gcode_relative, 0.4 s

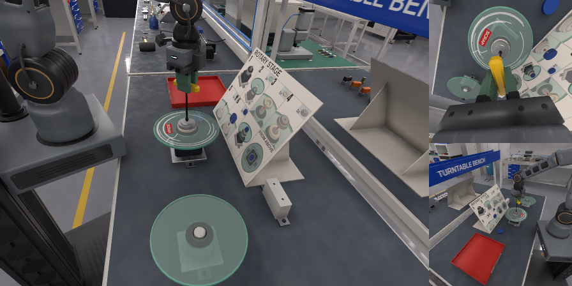R 353 -179 239, 0 -1 -100, 93 37 -1, 17. Base. Camera 51 -678 511, 50 60 -63, 80 -60 6

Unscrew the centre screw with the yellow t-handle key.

G91 G1 X0.4 Y1.5 Z0.0 A0.1 B0.0 C22.3 S0.1
